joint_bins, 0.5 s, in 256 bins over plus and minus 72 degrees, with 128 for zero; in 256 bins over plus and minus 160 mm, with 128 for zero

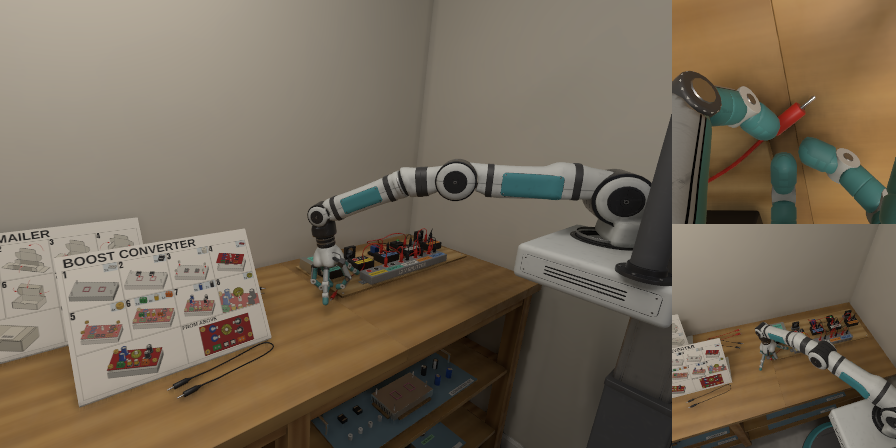R joints -32 83 33 -3 74 8, 653 358 34, -13 -13 -98, 90 41 -18, 20, tips 0 -19 132, 113 -36 129, 11 14 133, -11 15 133, -110 -36 132. Torso joints 814. Base. Camera -203 1024 570, 76 -59 -28, -60 -80 4

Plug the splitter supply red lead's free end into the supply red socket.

128 135 121 128 129 126 34 128 128 128 128 128 128 128 128 128 128 128 128 127 128 128 128 128 128 128
